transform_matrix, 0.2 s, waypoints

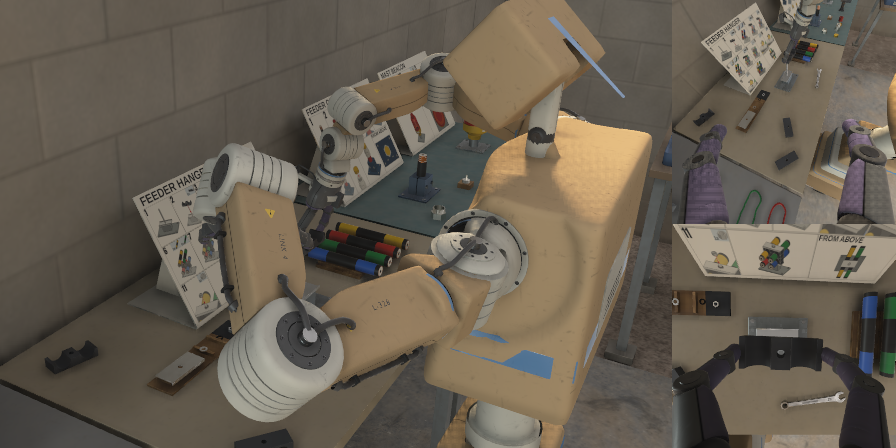R 509 -209 176, 30 -1 -95, -1 -100 1, 86, tips 0 -55 146, 0 48 147. L 343 240 403, 31 -71 -63, -91 -42 2, 126, tips 0 75 146, 0 -74 147. Base. Camera -205 1060 894, 41 -81 -43, -88 -47 4
right matrix: 0.954 -0.014 0.300 0.509 -0.011 -1.000 -0.011 -0.209 0.300 0.007 -0.954 0.176; gripper: 0.086; thumb: 0.000 -0.055 0.146; index: 0.000 0.048 0.147
left matrix: 0.279 -0.908 0.312 0.343 -0.567 -0.418 -0.710 0.240 0.775 0.021 -0.632 0.403; gripper: 0.126; thumb: 0.000 0.075 0.146; index: 0.000 -0.074 0.147
base: 0.000 0.000 0.000

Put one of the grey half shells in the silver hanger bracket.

right matrix: 0.953 0.004 0.304 0.515 0.004 -1.000 0.000 -0.195 0.304 0.001 -0.953 0.166; gripper: 0.071; thumb: 0.000 -0.036 0.146; index: 0.000 0.020 0.144
left matrix: 0.278 -0.908 0.312 0.343 -0.567 -0.418 -0.710 0.240 0.775 0.020 -0.632 0.403
base: 0.000 0.000 0.001
